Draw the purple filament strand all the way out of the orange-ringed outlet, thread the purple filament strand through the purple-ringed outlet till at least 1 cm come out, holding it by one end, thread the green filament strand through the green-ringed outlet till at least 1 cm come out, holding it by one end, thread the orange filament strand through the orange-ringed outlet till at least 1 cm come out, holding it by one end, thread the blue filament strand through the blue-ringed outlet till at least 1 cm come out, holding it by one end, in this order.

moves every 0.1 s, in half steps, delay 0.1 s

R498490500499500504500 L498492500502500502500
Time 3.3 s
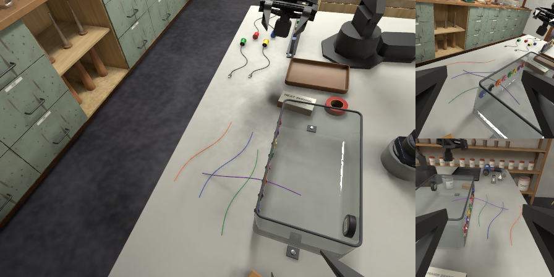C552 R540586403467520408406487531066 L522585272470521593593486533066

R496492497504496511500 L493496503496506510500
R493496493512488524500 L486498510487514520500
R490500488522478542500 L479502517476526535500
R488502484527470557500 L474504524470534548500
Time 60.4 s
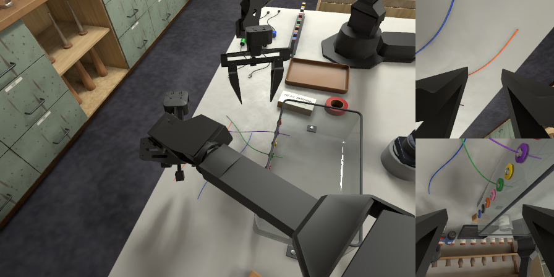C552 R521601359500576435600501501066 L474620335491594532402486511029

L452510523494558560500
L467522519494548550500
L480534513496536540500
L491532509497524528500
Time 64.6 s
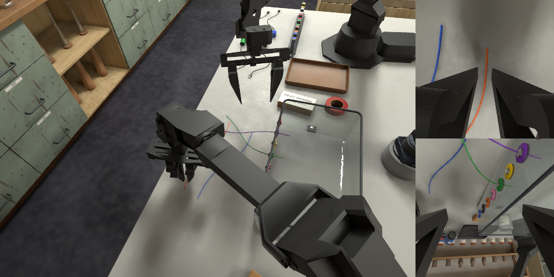C552 R520601359500576435600501501066 L476635329498599490403500525012

hold
L499506504
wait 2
L499492506502500502500
L497480506504500503497
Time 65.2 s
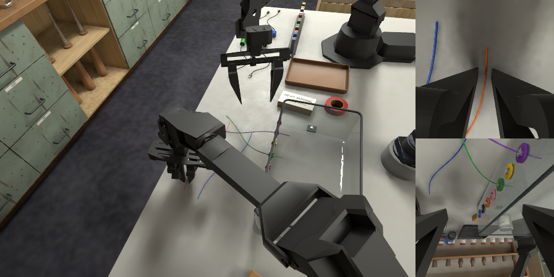C552 R520601359500576435600501501066 L476636329497599490403500525012

L497478508
hold
L497478506504500503497
hold
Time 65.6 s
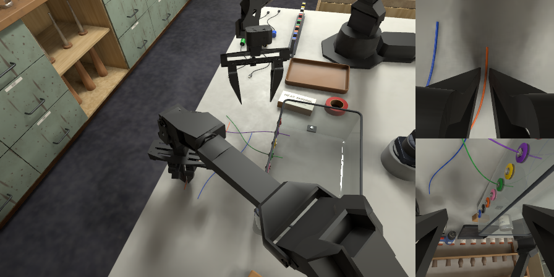C552 R520601359500576435600501501066 L476636329497599490403500525003

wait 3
L496454512507500505500
L496432513
L502422511
L507420505507500505500
L512420504507500505500
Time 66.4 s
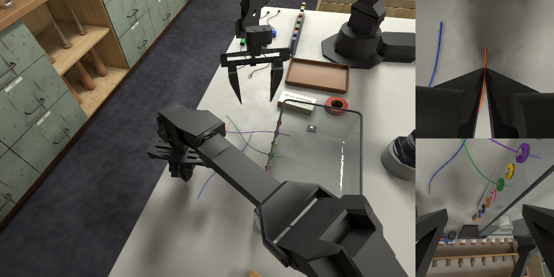C552 R520601359500576435600501501066 L476634329498599489403500525001

L513422504
L511432506
hold
hold
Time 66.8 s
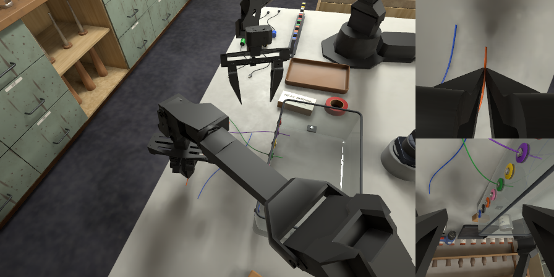C552 R520601359500576435600501501066 L478629329498599490403500525001

hold
L503444509512490502500
L506434511517482497500
L514426512520468491500
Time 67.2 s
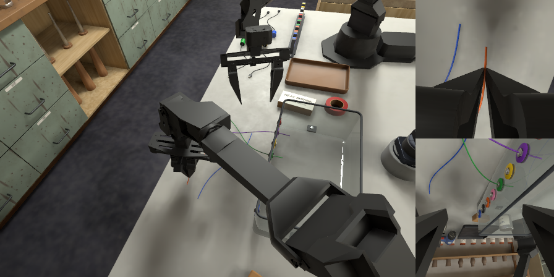C552 R520601359500576435600501501066 L479628329499600490403501523001

L521424509521460483500
L531426509520448475500
L543428507520440467500
L551434508519434460500
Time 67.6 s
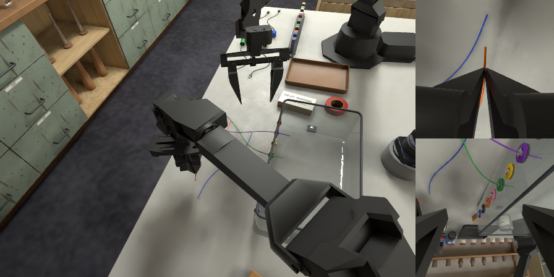C552 R520601359500576435600501501066 L483625330511599496401511503001

L558442507519428457500
L560456504516426452500
L559466501514422452500
L559474497510424453500
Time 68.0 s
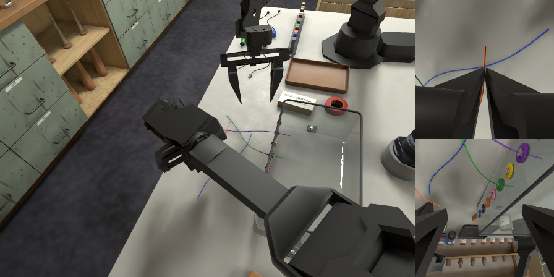C552 R520601359500576435600501501066 L494622330537592513416539461001

L558480495507426455500
L554480493504432460500
L552480492503440466500
L548478492504454474500
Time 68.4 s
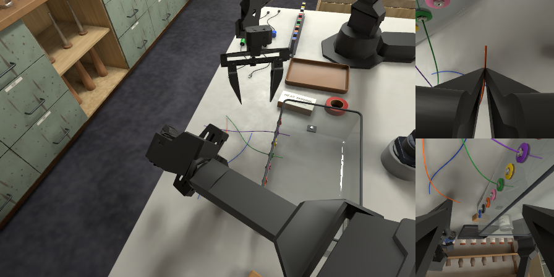C552 R520601359500576435600501501066 L504624328551580530452556433001

L546476491505468483500
L537472494505482493500
L527468496
L516466501
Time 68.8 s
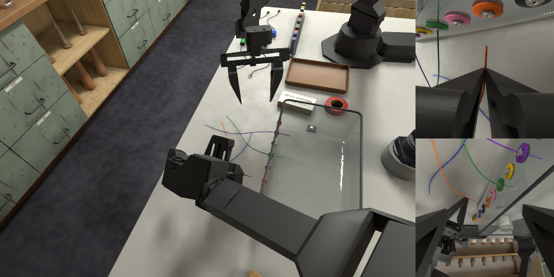C552 R520601359500576435600501501066 L511626326554575538471560425001

L512466502
hold
hold
hold
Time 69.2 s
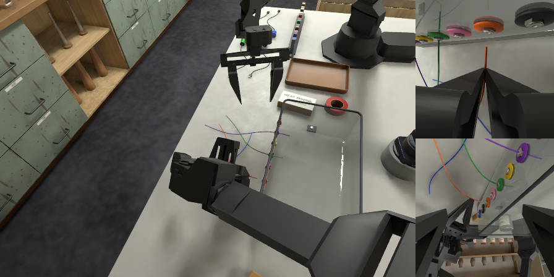C552 R520601359500576435600501501066 L513625325554575539472560425001

L501470508
hold
L503470507
L505470505
L507470505
L509470506
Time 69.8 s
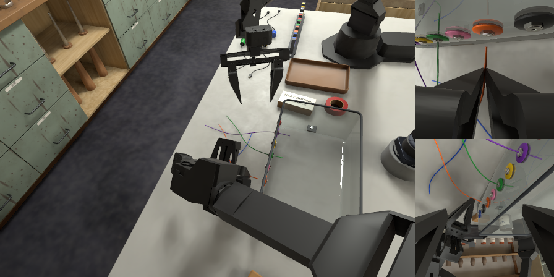C552 R520601359500576435600501501066 L514625325554575539472560425001

hold
hold
hold
hold
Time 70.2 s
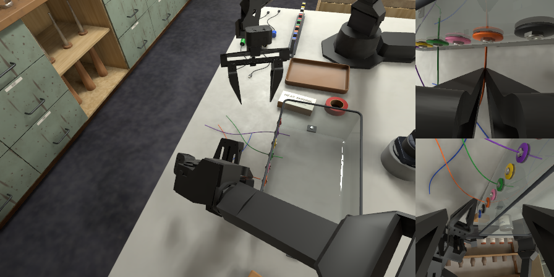C552 R520601359500576435600501501066 L515625325554575539472560425001

L499472506
hold
L503472505
L508470503
hold
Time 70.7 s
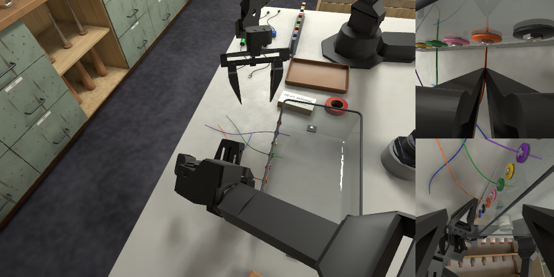C552 R520601359500576435600501501066 L515626324554575539472560425001

hold
L503470507
hold
hold
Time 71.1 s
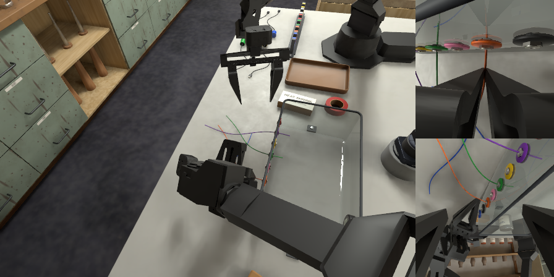C552 R520601359500576435600501501066 L516626324554575539472560425001

L505470505
L512468502
L516468501
L516468501
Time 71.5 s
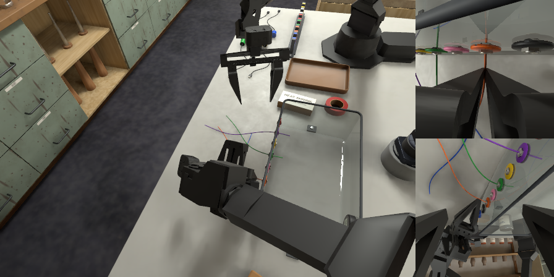C552 R520601359500576435600501501066 L517625323554575539472560425001

hold
L507472505507500505520
hold
hold
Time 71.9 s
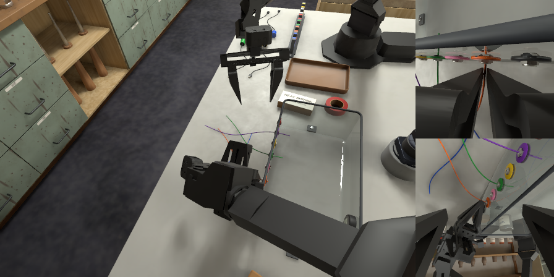C552 R520601359500576435600501501066 L519625323554575539472560425007

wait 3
L497474508
L491482509504500503500
L484492512502500502500
L475496514500502500500
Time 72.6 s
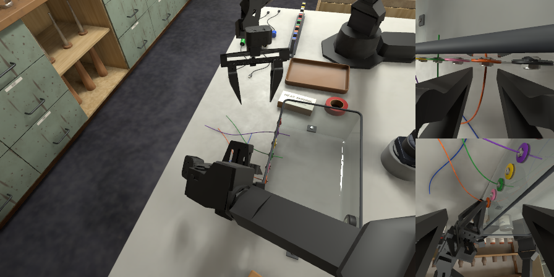C552 R520601359500576435600501501066 L519625323554574539472560425021

L471502516500504498500
L471498518501504496500
L473496518501504496500
L478494513
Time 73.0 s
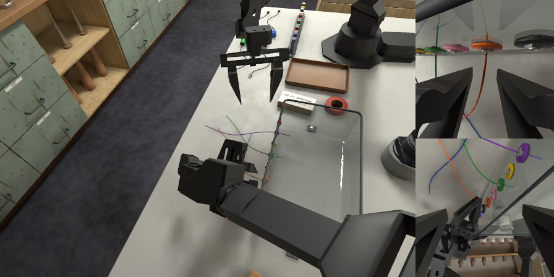C552 R520601359500576435600501501066 L516626324556574538472559425021

L484492510502502498500
hold
hold
L496482510
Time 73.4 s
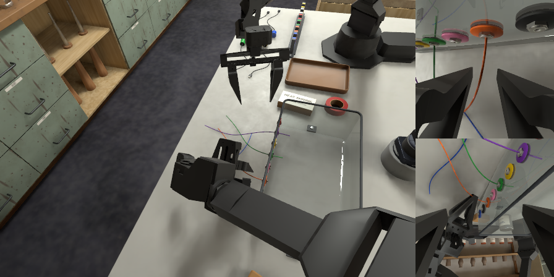C552 R520601359500576435600501501066 L515627326558573536472559425021

L498478514504500503497
L500478514
hold
L500480512504502503497
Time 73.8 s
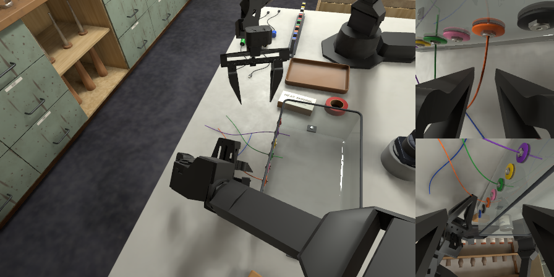C552 R520601359500576435600501501066 L514627326558573536473559424018

L496480510
L496480510506500503497
hold
L497484508506500503497
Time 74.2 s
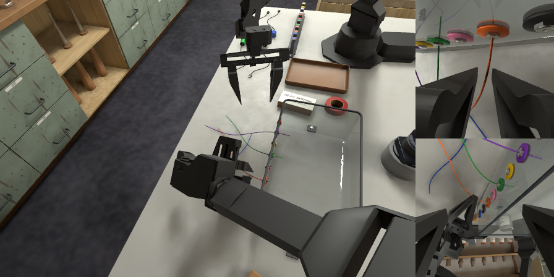C552 R520601359500576435600501501066 L515626326558573536472559424012

hold
L497484508504500503497
hold
L497484508504500503497
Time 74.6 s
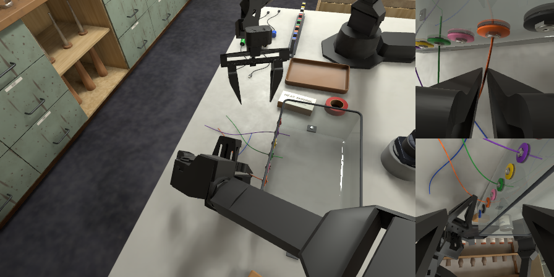C552 R520601359500576435600501501066 L515626327558573536472560425002

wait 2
L497484506
L504478503505500505500
L513472496507500505500
L519470493
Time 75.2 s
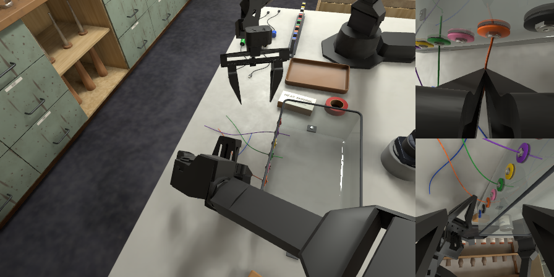C552 R520601359500576435600501501066 L515627326558573536472559424000

L519464493
L519466495
L515468496
L510470500
